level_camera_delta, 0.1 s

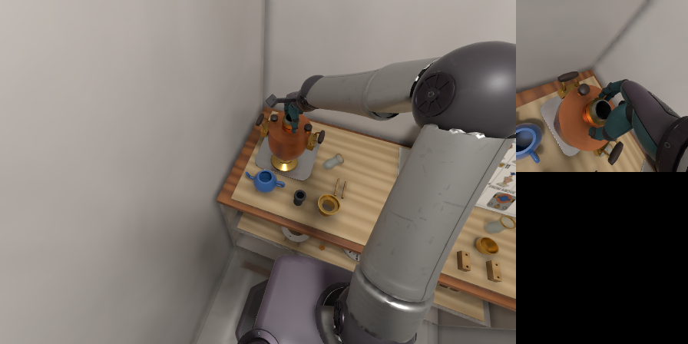R 112 595 557, 1 100 -2, -13 2 99, 65, tips 15 7 124, 24 87 126, 6 87 125, -10 40 65, -21 39 59. Base. Camera 857, 0 86 51, 100 0 0

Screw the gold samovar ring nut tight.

R500497502501454502499t500500500i500500500m500500500r500500501l500500501 B500500500
